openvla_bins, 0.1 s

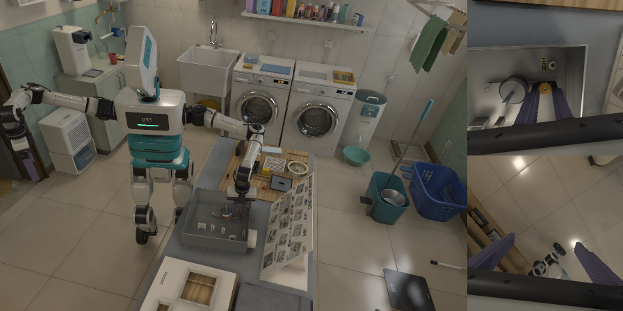R -835 54 1202, -7 79 61, -58 -53 62, 128. L 26 283 1387, -7 79 61, 100 6 3, 24. Base. Camera 1105, 7 -79 -61

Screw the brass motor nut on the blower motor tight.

128 128 128 128 128 128 255 128 128 128 128 128 128 69 128 128 128
